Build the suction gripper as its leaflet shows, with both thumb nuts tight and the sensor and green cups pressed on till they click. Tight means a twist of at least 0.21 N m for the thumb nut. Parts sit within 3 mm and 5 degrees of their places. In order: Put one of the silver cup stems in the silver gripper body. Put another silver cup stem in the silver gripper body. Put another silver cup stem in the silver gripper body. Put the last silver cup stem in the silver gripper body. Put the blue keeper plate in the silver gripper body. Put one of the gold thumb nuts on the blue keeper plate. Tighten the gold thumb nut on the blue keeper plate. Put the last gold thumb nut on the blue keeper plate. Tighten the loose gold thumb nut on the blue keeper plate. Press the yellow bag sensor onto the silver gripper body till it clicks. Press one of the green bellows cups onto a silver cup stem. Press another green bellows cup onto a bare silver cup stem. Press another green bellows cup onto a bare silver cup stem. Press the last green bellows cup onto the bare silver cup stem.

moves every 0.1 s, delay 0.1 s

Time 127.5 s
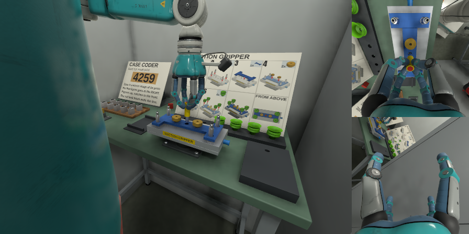C523 R608488217486516598596480517126t500427623i572500623m500572623r428500623e578534136 L509530343500600500526500403010t500512622i512500623m500488622r489500623e439466356 E559523

L499501501
L499502501
L499502500
L499503500
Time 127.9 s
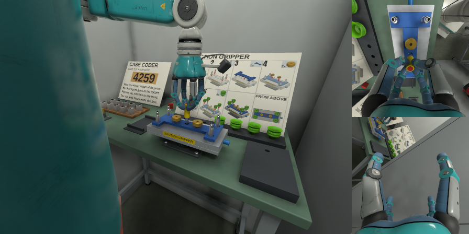C523 R608488217486516598596480517126t500427623i572500623m500572623r428500623e578534136 L509532343500600500526500403010t500512622i512500623m500488622r489500623e439467356 E559523

L500504500
L500505500
L499505499
L499505499
